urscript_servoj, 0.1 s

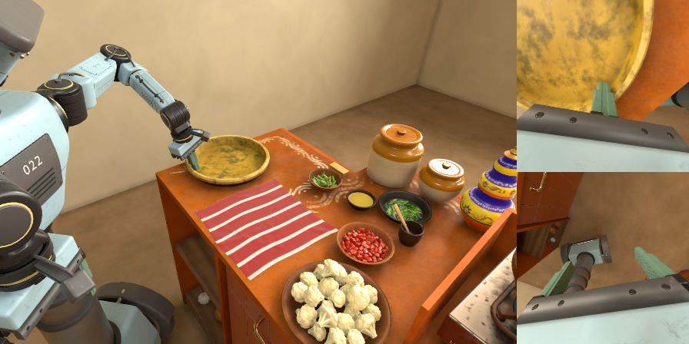R joints 105 63 -81 125 -71 104 -115, 331 -264 1051, 0 0 -100, 0 -100 0, 110. L joints 83 102 -107 134 62 -68 15, 263 450 815, 16 12 -98, -39 -91 -17, 0. Torso joints 227. Camera 631 -466 1486, -13 80 -59, 99 16 0
servoj([1.8353, 1.0963, -1.4063, 2.1839, -1.2333, 1.8216, -2.0006]) # right
rq_move(0) # right
servoj([1.4466, 1.7720, -1.8762, 2.3317, 1.0787, -1.1861, 0.2618]) # left
rq_move(255) # left
set_torso([0.227])

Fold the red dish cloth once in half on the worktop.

servoj([1.8349, 1.0953, -1.4066, 2.1830, -1.2339, 1.8216, -2.0004]) # right
servoj([1.5487, 1.7815, -1.8524, 2.3299, 1.1723, -1.2852, 0.2059]) # left
rq_move(220) # left
